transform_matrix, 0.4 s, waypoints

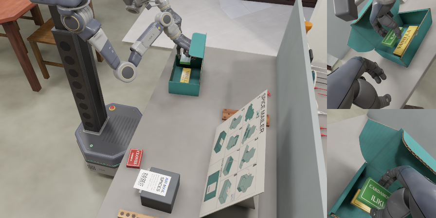R 496 36 111, 0 0 -100, 100 8 0, 48, tips 15 14 124, 23 78 125, 6 77 125, -10 42 56, -22 42 51. L 383 187 137, 0 0 -100, -91 42 0, 31, tips 15 -24 124, 23 -70 125, 6 -70 125, -10 -41 66, -22 -39 60. Base. Camera 698 -1132 942, -19 67 -72, 97 26 -1
right matrix: -0.077 0.997 -0.003 0.496 0.997 0.077 -0.002 0.036 -0.002 -0.003 -1.000 0.111; gripper: 0.048; thumb: 0.015 0.014 0.124; index: 0.023 0.078 0.125; middle: 0.006 0.077 0.125; ring: -0.010 0.042 0.056; little: -0.022 0.042 0.051
left matrix: -0.423 -0.906 0.000 0.383 -0.906 0.423 0.000 0.187 0.000 0.000 -1.000 0.137; gripper: 0.031; thumb: 0.015 -0.024 0.124; index: 0.023 -0.070 0.125; middle: 0.006 -0.070 0.125; ring: -0.010 -0.041 0.066; little: -0.022 -0.039 0.060
base: 0.000 0.000 0.000

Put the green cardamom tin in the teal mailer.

right matrix: -0.074 0.997 -0.003 0.498 0.997 0.074 -0.002 0.035 -0.002 -0.003 -1.000 0.104; gripper: 0.034; thumb: 0.017 0.032 0.121; index: 0.023 0.069 0.124; middle: 0.005 0.067 0.122; ring: -0.010 0.043 0.055; little: -0.021 0.041 0.051
left matrix: -0.423 -0.906 0.000 0.383 -0.906 0.423 0.000 0.188 0.000 0.000 -1.000 0.137; index: 0.024 -0.071 0.125; middle: 0.006 -0.070 0.126; ring: -0.009 -0.041 0.066; little: -0.021 -0.039 0.060
